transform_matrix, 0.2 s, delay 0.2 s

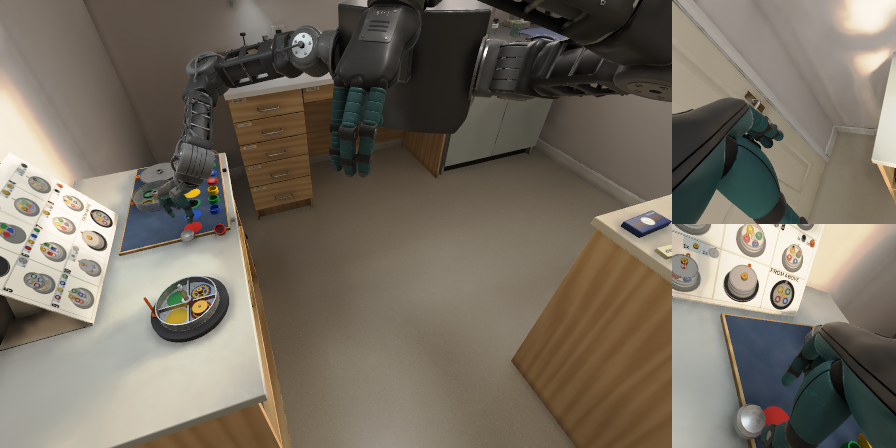R 419 -496 945, 1 -5 -100, 4 -100 5, 29, tips 15 16 124, 15 77 125, 6 44 75, -10 40 66. L 520 81 1338, 0 0 -100, -100 0 0, 96, tips 15 12 123, 21 -106 124, 4 -106 125, -13 -107 122. Base. Camera 872 220 1537, -66 -34 -67, -42 91 -4
right matrix: 0.999 0.042 0.009 0.419 0.042 -0.998 -0.052 -0.496 0.007 0.052 -0.999 0.945; gripper: 0.029; thumb: 0.015 0.016 0.124; index: 0.015 0.077 0.125; middle: 0.006 0.044 0.075; ring: -0.010 0.040 0.066
left matrix: 0.000 -1.000 0.000 0.520 -1.000 0.000 0.000 0.081 0.000 0.000 -1.000 1.338; gripper: 0.096; thumb: 0.015 0.012 0.123; index: 0.021 -0.106 0.124; middle: 0.004 -0.106 0.125; ring: -0.013 -0.107 0.122
base: 0.000 0.000 0.000

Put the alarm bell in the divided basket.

right matrix: 0.999 -0.054 -0.003 0.413 -0.054 -0.997 -0.062 -0.498 0.000 0.062 -0.998 0.914; ring: -0.010 0.041 0.066
left matrix: 0.000 -1.000 0.000 0.519 -1.000 0.000 0.000 0.081 0.000 0.000 -1.000 1.339
